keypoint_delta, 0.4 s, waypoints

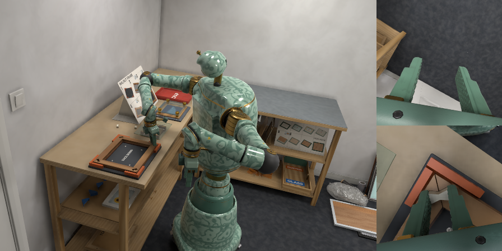R -111 929 1559, 15 99 8, 49 -1 -87, 23. L 70 769 1022, -1 100 -1, 12 0 -99, 46. Base. Camera 978, 4 46 89, 100 -9 0

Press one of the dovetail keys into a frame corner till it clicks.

R501506499510500481488501521 L500500500 B500500500
